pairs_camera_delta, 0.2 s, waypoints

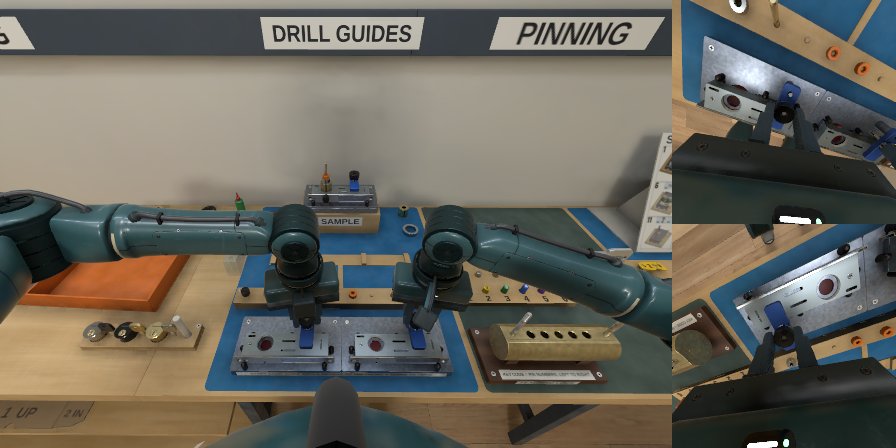R 147 170 501, 0 75 66, -98 -12 14, 27. L -53 169 502, 0 75 66, 99 -11 13, 27. Base. Head 0 41. Camera 545, 0 -75 -66

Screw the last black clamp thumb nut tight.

R: position x=-1 y=+1 z=+0 rotation rx=-0.5 ry=+22.5 rz=+19.8 grip=-10 | L: position x=-1 y=+0 z=+1 rotation rx=+0.0 ry=+22.6 rz=+19.9 grip=-10 | base forward=+0 left=+0 turn_left=+0.0 | head pan=-0.1 tilt=-0.2
